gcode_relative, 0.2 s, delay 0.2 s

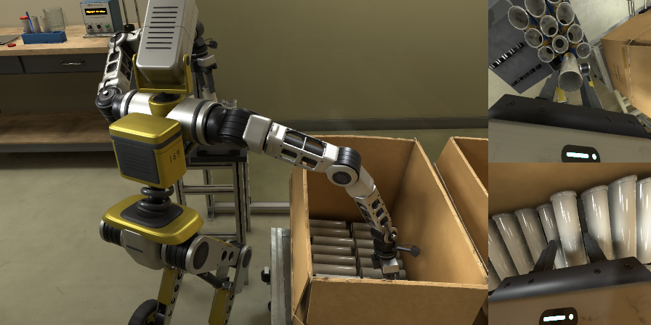R 207 -661 466, 2 -20 -98, -92 -40 6, 52. L 347 63 982, 7 -14 -99, -35 -93 10, 41. Base. Camera -796 -694 1483, 75 41 -51, 46 -89 -4

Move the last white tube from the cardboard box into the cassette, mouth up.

T1 G91 G1 X-0.1 Y0.2 Z-0.5 A0.0 B0.0 C0.0 S28.2
T2 G91 G1 X3.3 Y-7.4 Z-4.8 A3.7 B1.5 C0.0 S28.2
